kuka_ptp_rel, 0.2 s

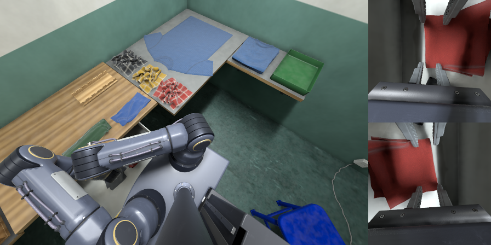R joints -54 99 -31 108 0 -36 -33, 417 -5 657, 50 15 -85, 86 -7 50, 34. L joints -7 82 -11 114 0 -44 -94, 424 100 661, 48 -18 -86, -86 7 -50, 29. Torso joints 543. Base. Head -55 66. Camera 7 -48 1534, 23 -33 -91, -82 -57 0

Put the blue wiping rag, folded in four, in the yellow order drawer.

R: PTP_REL {A1 -0.31, A2 -0.52, A3 0.04, A4 0.66, A5 0.00, A6 -0.07, A7 0.00}
L: PTP_REL {A1 -0.18, A2 -0.38, A3 0.00, A4 0.53, A5 0.08, A6 -0.13, A7 0.03}
L: GRIP(33.9)
